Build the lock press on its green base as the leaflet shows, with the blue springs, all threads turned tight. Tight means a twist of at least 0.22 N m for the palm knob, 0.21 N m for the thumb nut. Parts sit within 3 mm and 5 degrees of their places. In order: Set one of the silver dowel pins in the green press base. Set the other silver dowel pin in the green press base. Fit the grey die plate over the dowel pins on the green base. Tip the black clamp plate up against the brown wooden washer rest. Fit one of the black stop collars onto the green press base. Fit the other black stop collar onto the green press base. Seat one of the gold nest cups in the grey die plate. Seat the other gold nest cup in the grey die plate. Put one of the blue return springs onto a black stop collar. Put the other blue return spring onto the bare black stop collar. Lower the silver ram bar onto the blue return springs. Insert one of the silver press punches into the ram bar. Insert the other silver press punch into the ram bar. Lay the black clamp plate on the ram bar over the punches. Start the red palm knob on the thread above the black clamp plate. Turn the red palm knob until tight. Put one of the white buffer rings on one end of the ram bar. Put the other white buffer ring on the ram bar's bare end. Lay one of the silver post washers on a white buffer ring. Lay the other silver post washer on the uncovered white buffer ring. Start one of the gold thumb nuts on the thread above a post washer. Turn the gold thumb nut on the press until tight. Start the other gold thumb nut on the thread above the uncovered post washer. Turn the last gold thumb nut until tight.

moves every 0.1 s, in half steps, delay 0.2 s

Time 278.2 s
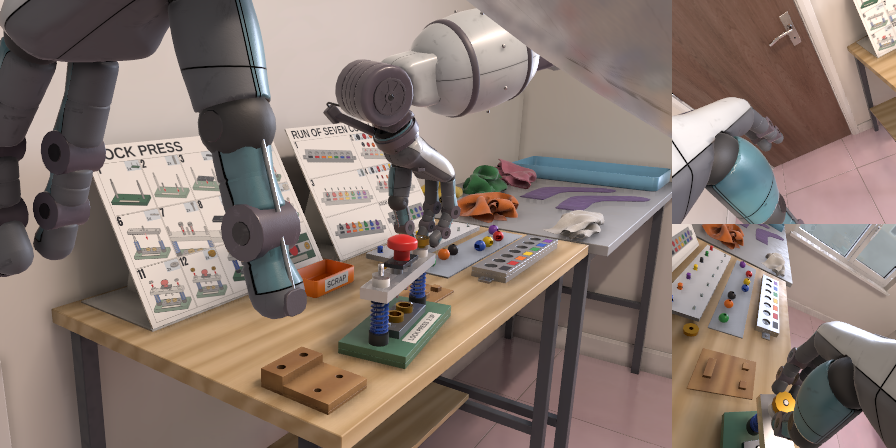C515 R532565484499600501582500558021t519538653i534578655m508580655e612485502 L478524318500600500588500453119t522514652i530370654m506370654e543520211

R503500497499392498500t501499500m500501500e564486523
R501500497499388498500t500496500i500503500m500503500
R499500498500388500500i500503499m500503500e596528546
R501500497498388501500t500498500e610570559
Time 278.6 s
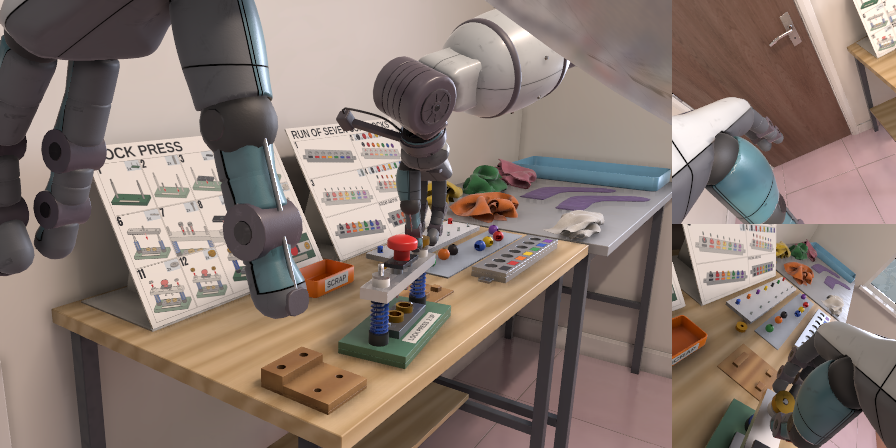C515 R533565484500600501535499594024t520536653i534580655m508581654e620483505 L479524318500600500588500453119t522514652i530370654m506370654e543520211

R504500498498390501500e620598562
R503500501498392501500t500501500i500500501m500499500
R503500503499394503500
R503498501497398503500t501500500
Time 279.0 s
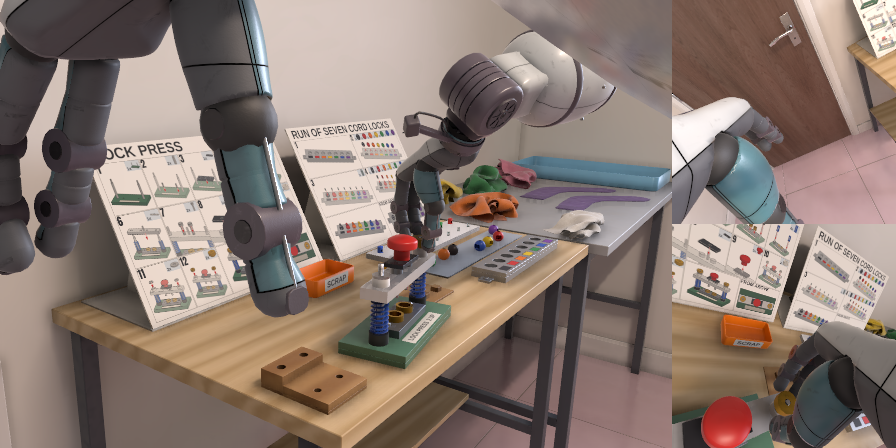C515 R533565483501600501450500586029t519534653i534583654m508584654e645497517 L479524318500600500588500453119t522514652i530370654m506370654e543520211

R503500501496406502500t501499501i500501500e595540514
R502500504496414502500m501500500
R500498504496420502500t501499500
R499500503496424502500e536520502
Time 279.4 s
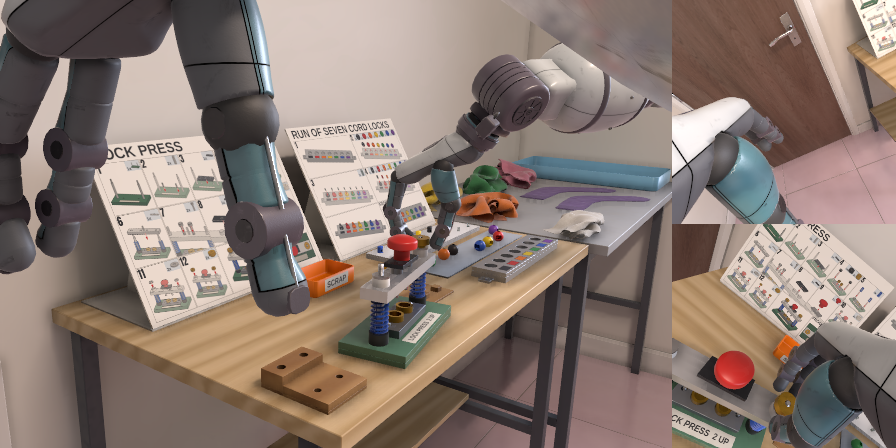C515 R533565484500600502409500542029t520533653i534583655m508583654e661504520 L479523318500600500588500453119t522514652i530370654m506370654e543520211

R499500503496428502500t501499500
R501500502496430500500
R501500502496430500500
R499500503496428500500e478530505
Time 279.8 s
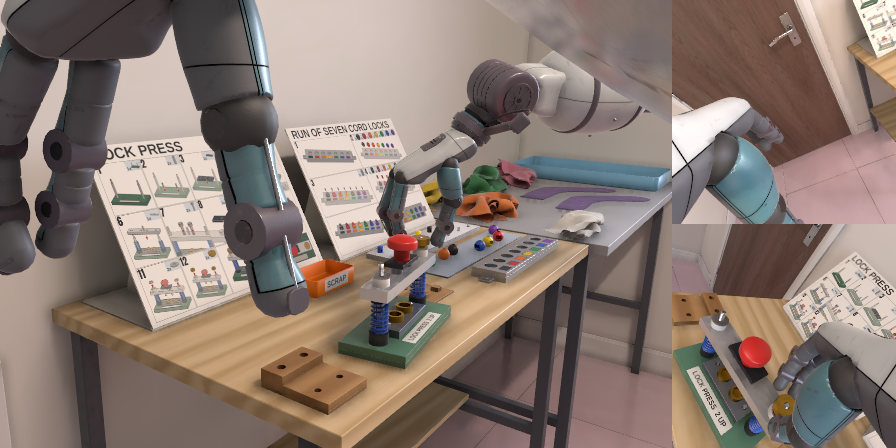C515 R533565484499600502401500483031t521532653i534584655m509583654e668509520 L479524318500600500588500453119t522514652i530370654m506370654e543520211

R499500503497428499500
R499502503497422497500
R499500503497418497500e435510500
R498500501498410496500
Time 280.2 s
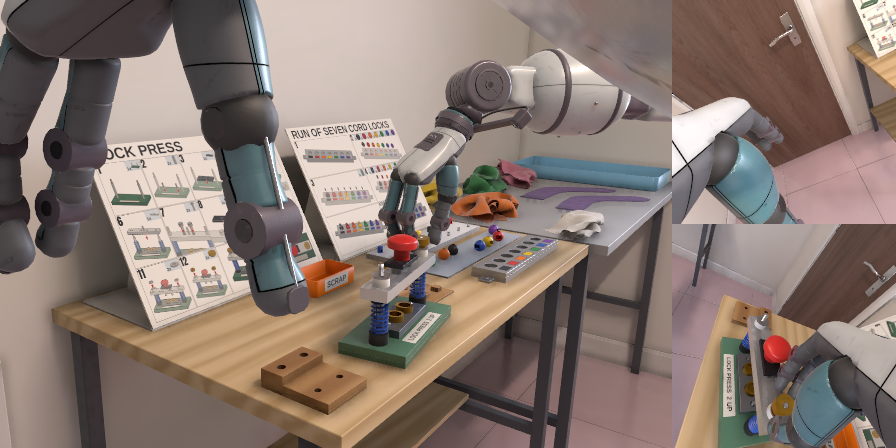C515 R534565485499600501423500436031t521532653i534584655m509583654e662514521 L479523318500600500588500453119t522514652i530370654m506370654e543520211

R498498501499400498500e403502491
R498500501498392496500
R498500501498390496500e380502479
R498500501500388496500t500504500i500496500m500496500
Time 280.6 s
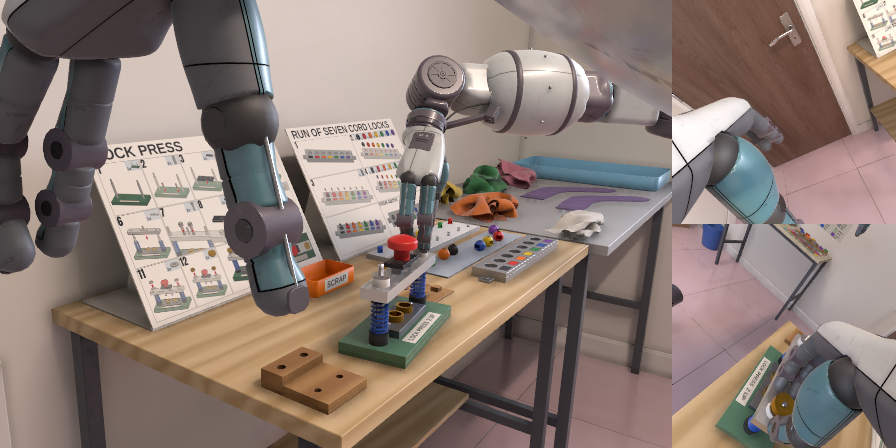C515 R534565485498600501472500404031t521532653i534584655m509583654e650515520 L479523318500600500588500453119t522514652i530370654m506370654e543520211

R498500501502388495500t500505500i500494500m500495500e386492468
R497498499502412495500t500505500i500494500m500495500
R497496497500454496500t500505500i500494500m500501500
Rt500503499i499497499m500498499
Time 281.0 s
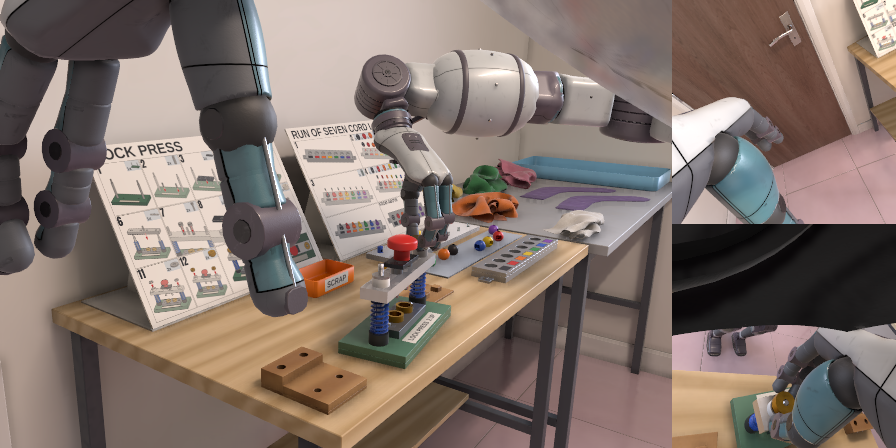C515 R533565485498600500552501415023t522536653i534580655m509580655e624515515 L478524318500600500588500453119t522514652i530370654m506370654e543520211

Rt501510497i499494498m500496498
Rt501516495i499491496m499492497
R502500499502522499500t502517495i499490497
R503498501502562499500i498490497m499492497e551500517
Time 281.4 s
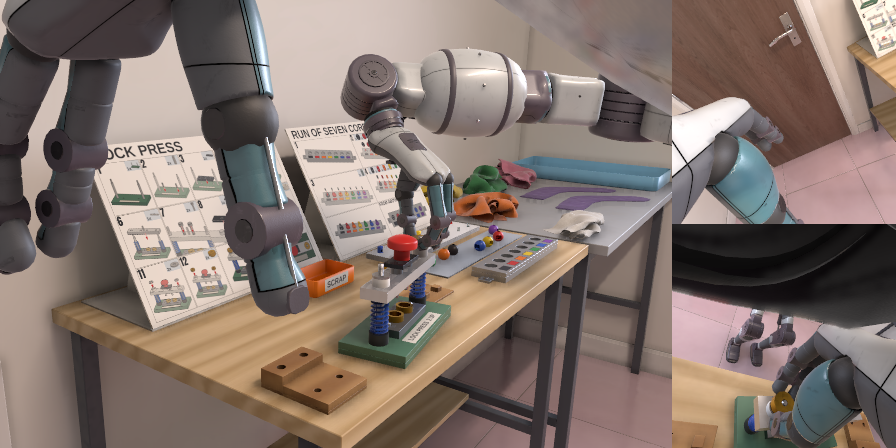C515 R533565485499600500557500418020t521538653i534579655m509578654e622515514 L479524318500600500588500453119t522514652i530370654m506370654e543520211

R503498503500594500500m500493498
R503498503499606503500e603498528
R503498501497586503500t505517495
R503498501497546503500
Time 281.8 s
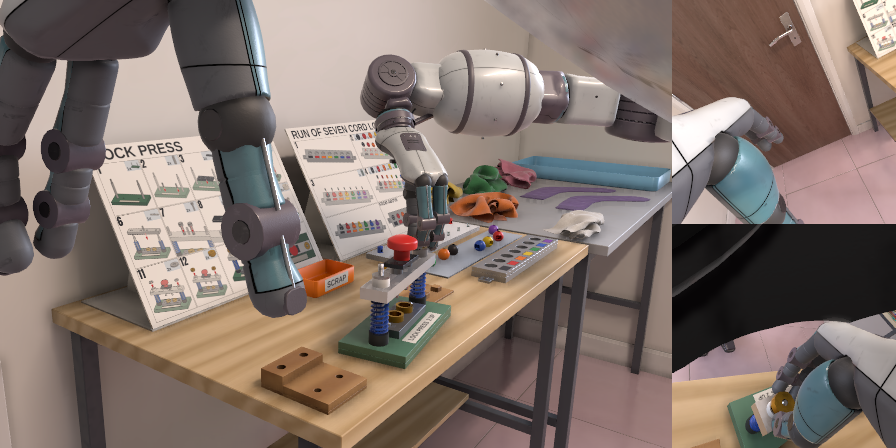C515 R533565485501600501515501401020t518538653i534578655m509578654e631515517 L478524318500600500588500453119t522514652i530370654m506370654e543520211

R500498500
Rt509517496
hold
R500498500500526500500t509522493i498489497m499488495
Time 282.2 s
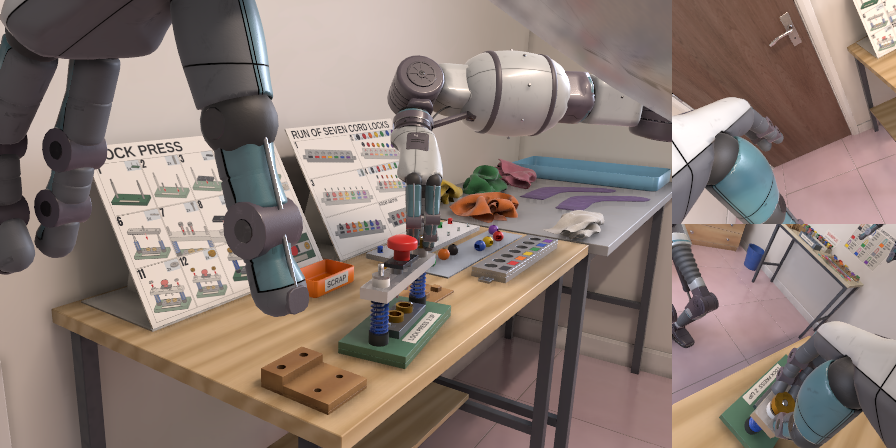C515 R533565485499600500486500401020t517538653i534577654m509579655e643515519 L478524318500600500588500453119t522514652i530370654m506370654e543520211

R503500501500570500500t509524493m499487495e569496510
R503498501500578500500t509524492m499488495
R503498501499546503500i498488496
hold
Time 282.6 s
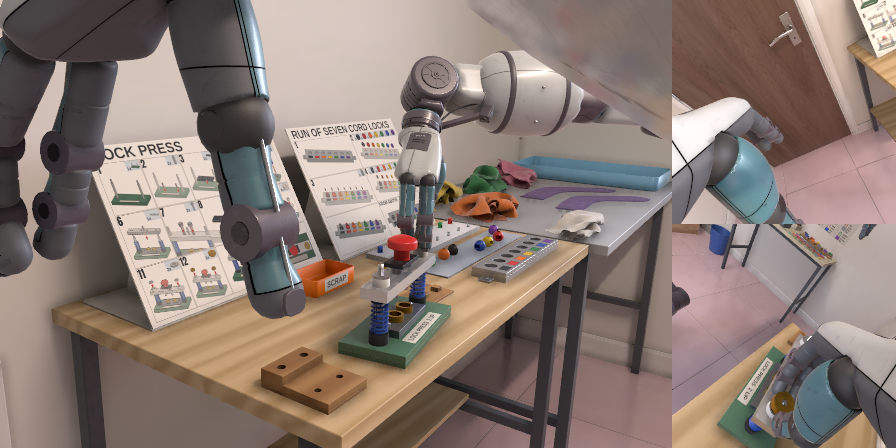C515 R534565485500600500458500409019t518538653i534577655m509579654e648515520 L478524318501600500588500453119t522514652i530370654m506370654e543520211

hold
R498498501500502500500
hold
hold
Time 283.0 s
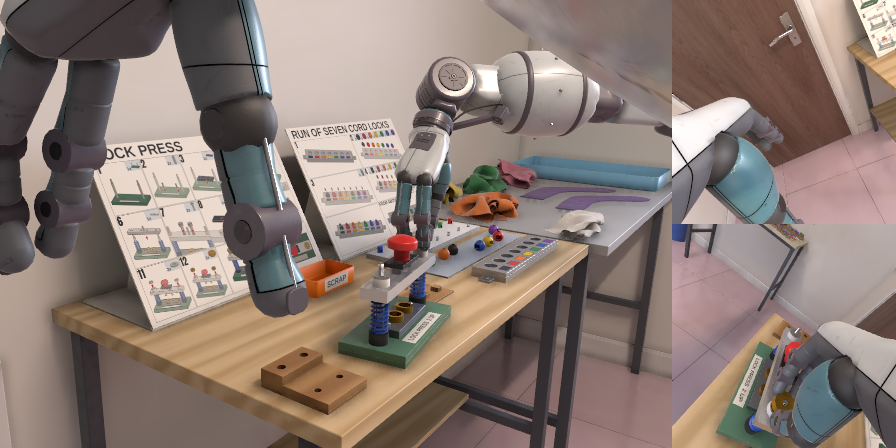C515 R534565485499600500448500415018t521539652i534576655m509579655e655515521 L478524318500600500588500453119t522514652i530370654m506370654e543520211

R500500500500536500500
R500500500500572500500e560490503
R500498500501572502500
R500498500501540502500
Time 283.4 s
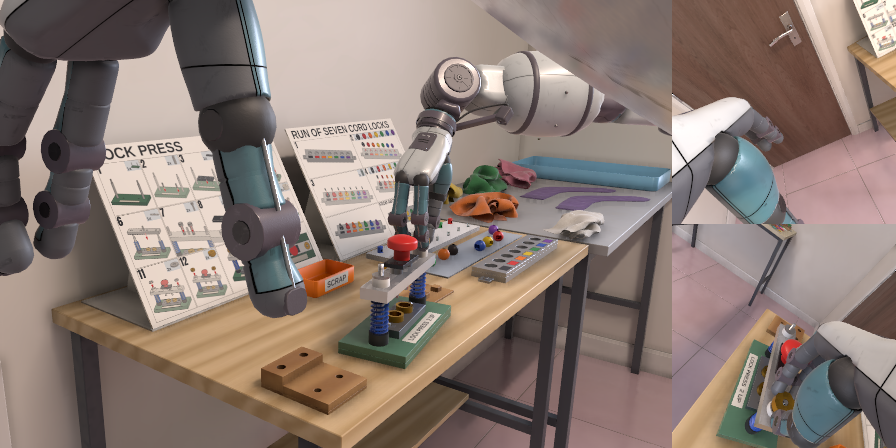C515 R534565485500600500435500424017t521539652i534576654m508578654e657515521 L478524318500600500588500453119t522514652i530370654m506370654e543520211

Rt508521493m500486494
hold
hold
R498498501500532500500
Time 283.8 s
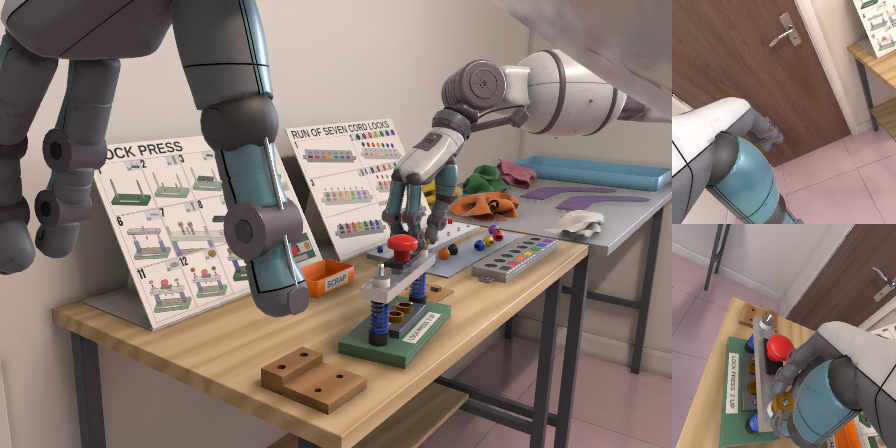C515 R534565485500600500418500442017t520539652i534575654m509579654e664514521 L478524318500600500588500453119t522514652i530370654m506370654e543520211

R498498501500562500500e532482497
R500498500501572502500
R498498501501548502500
R499498503501522502500
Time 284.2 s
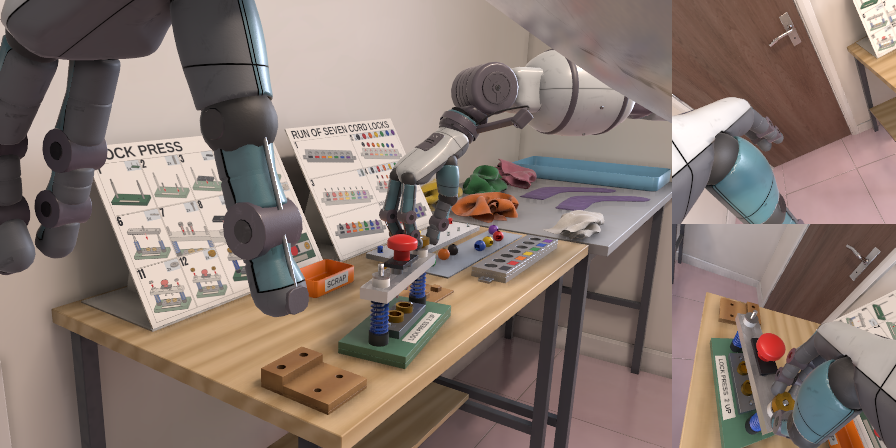C515 R534565485500600500406500466017t520539652i535575654m509579654e667512521 L479523318500600500588500453119t522514652i530370654m506370654e543520211

Rt510522493
hold
R499498503500504500500
R499498503500528500500
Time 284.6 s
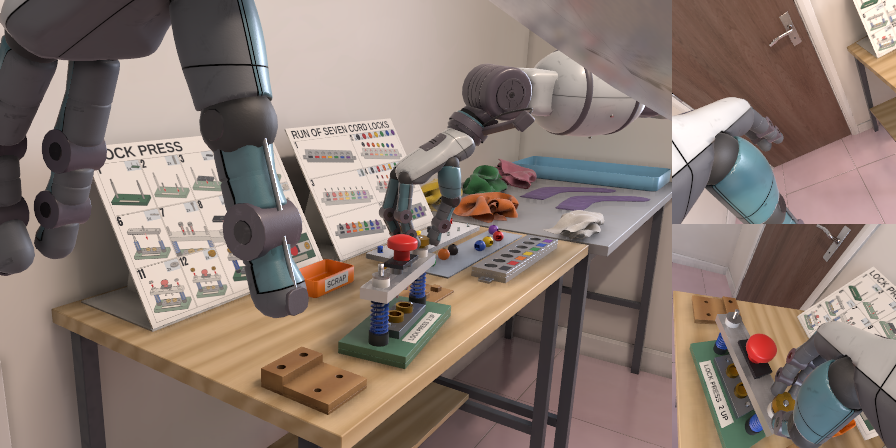C515 R534565485499600500402499480017t519539652i535575654m509579654e669511521 L478524318500600500588500453119t522514652i530370654m506370654e543520211

R499498503500556500500
R498498501502570499500e488510503
R499498503503554501500t512522493
hold
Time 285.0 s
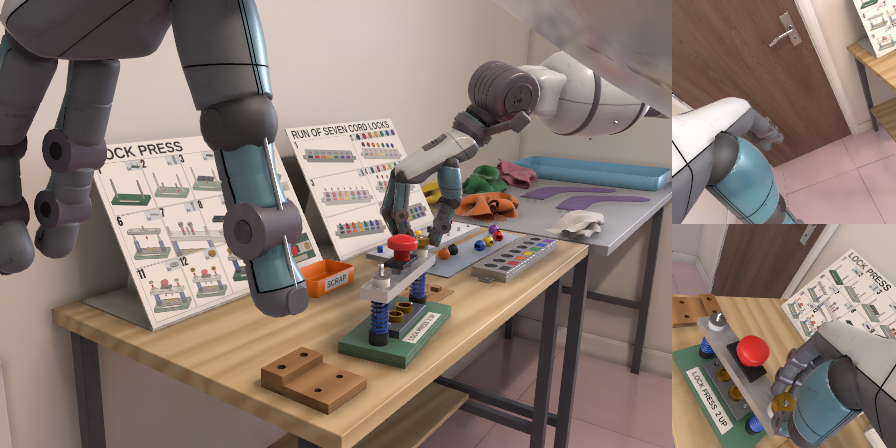C515 R534565484499600500400499504017t519539652i535575654m509579654e669511520 L478524318500600500588500453119t522514652i530370654m506370654e543520211

R500498504500508500500
hold
hold
R499500503500538500500e475520502 Le500498500
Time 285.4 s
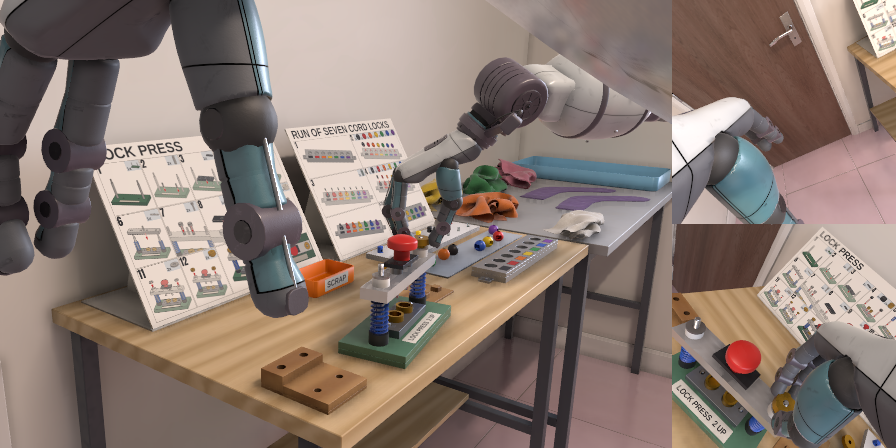C515 R534565484499600500402499520018t519539652i535575654m510579654e668513521 L478523318500600500588500453119t522514652i530370654m506370654e543520211

R498500501500576500500t513523493e447542503
R498498501500574500500e442542503
R499498503502542499500
Rt510524492i497490497m498484493
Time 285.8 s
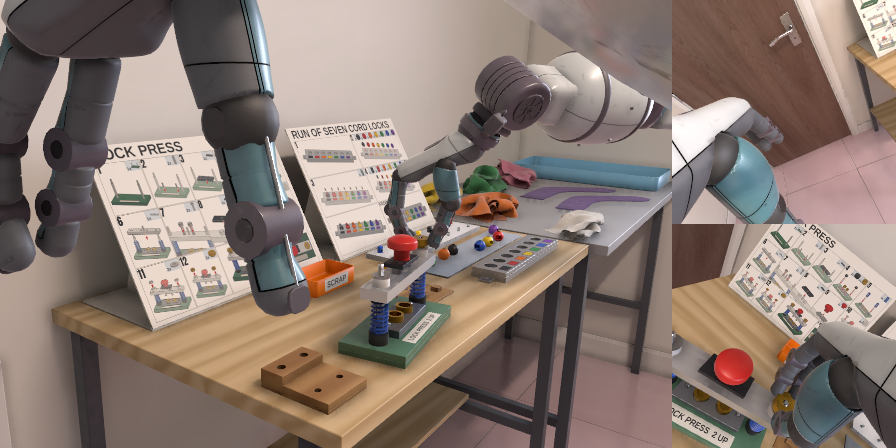C515 R533565484498600499415499553017t522539653i535574654m510579654e661519521 L478524318500600500588500453119t522514652i530370654m506370654e543520211

Rt501521493m498483493
hold
R504498505500524500500t499520493
R505498507499566498500
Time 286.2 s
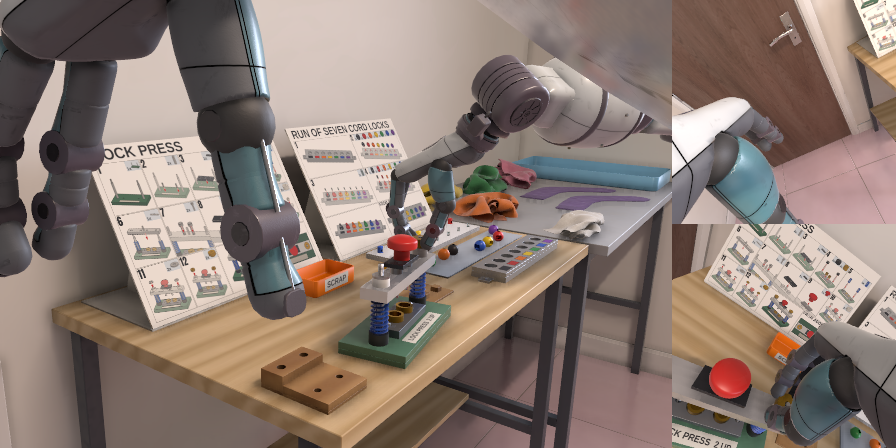C515 R533565484499600500418499558013t529541652i534572654m508579654e658519521 L478524318500600500588500453119t522514652i530370654m506370654e543520211

R503498507501580497500
R505498507504552498500e447490494
Rt498518494i499496498m500481492e484492498
R513498505
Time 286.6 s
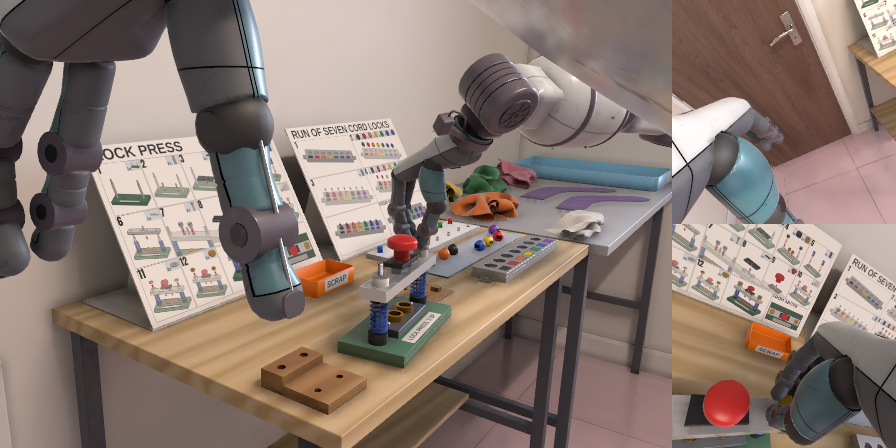C515 R532565484498600500446499584008t529545652i533568653m508579655e649519521 L478524318501600500589499453119t522514652i530370654m506370654e543520211

Rt495518494i499495498m499485495
Rt496510497i499497499m499492497
R511500506498502496500t499501500i500499500m499499500
Rt500499500i499500500m500500499
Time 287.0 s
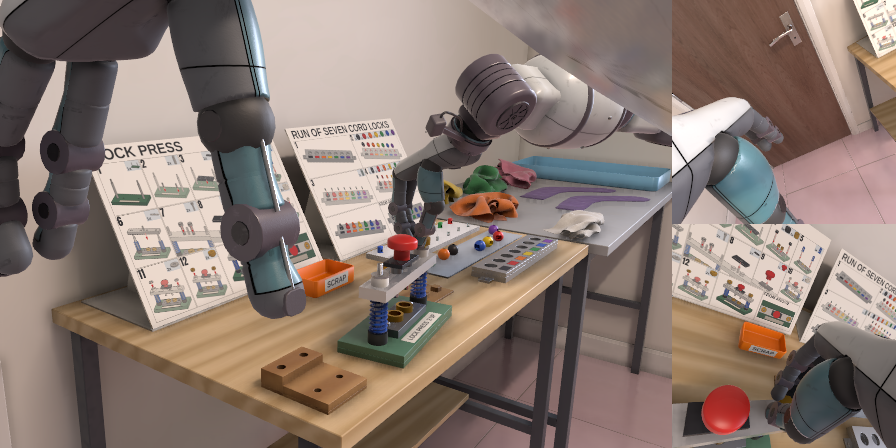C515 R532564484498600501448498585009t530545652i533569653m510580655e646518520 L478524318500600500588500453119t522514652i530370654m506370654e543520211

Ri500500499m499500499
R508502503t498500499i500500499m500500499
Rt497500499m500501499
R507494501t496496500i499502500m500504500
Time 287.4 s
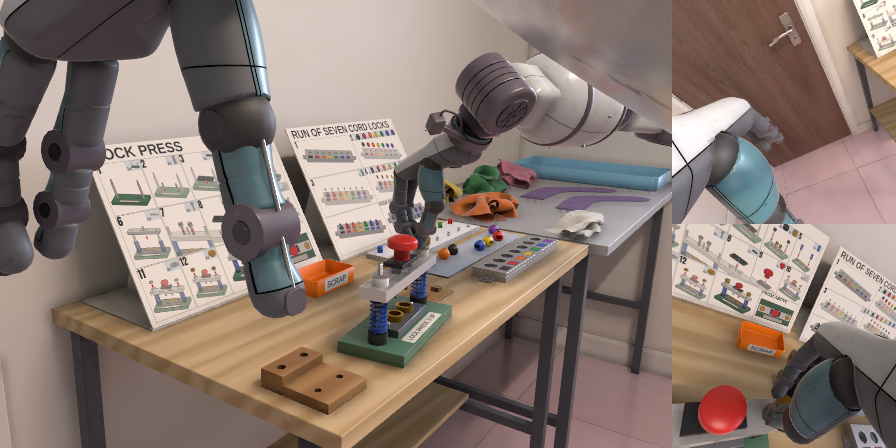C515 R533564485498600501449499586014t533542652i533572653m509581655e646518520 L478524318500600500588500453119t522514652i530370654m506370654e543520211

R508478503t492492501i500509501m500505500
R505464511499496498500t491494500m500502500
R501464528499490498500t491491500i500511501m500503500
R497470554500482500500t496494501i500507501e543488503
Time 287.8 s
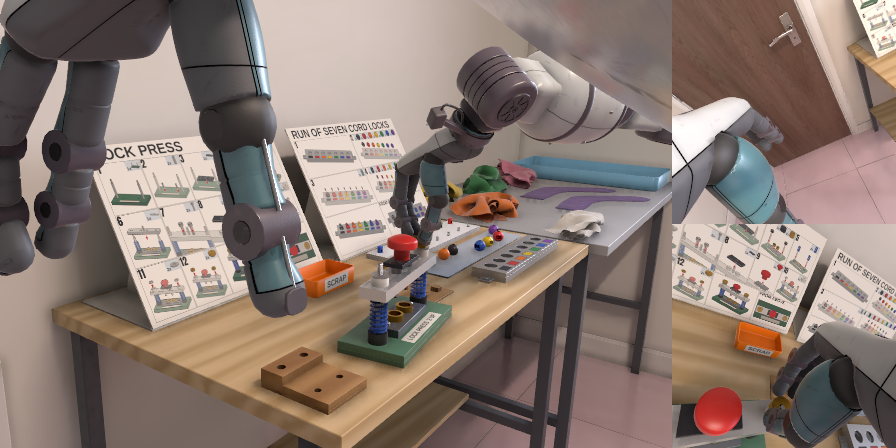C515 R534561485499600501449499586025t527536653i533578654m509585655e647517520 L478524318500600500588500453119t522514652i530370654m506370654e543520211

R493478581500472500500m500501500
R495488600500466500500
R495504611500464500500
R492514614498464501500
